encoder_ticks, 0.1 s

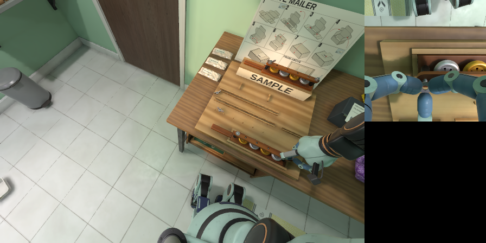R joints 24 -3 139 8 34 -78, 244 -113 83, -1 0 -100, 67 75 0, 10, tips 0 -13 133, 12 6 133, -11 6 133. Torso joints 169. Base. Camera 36 228 615, 39 12 -91, 29 -96 0
2318,2012,3635,2138,2437,1158,10,0,-13,133,12,6,133,-11,6,133,169,0,0,2048

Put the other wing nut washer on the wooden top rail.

2317,2021,3638,2140,2426,1156,0,0,-5,127,0,-1,124,1,-1,124,169,0,0,2048
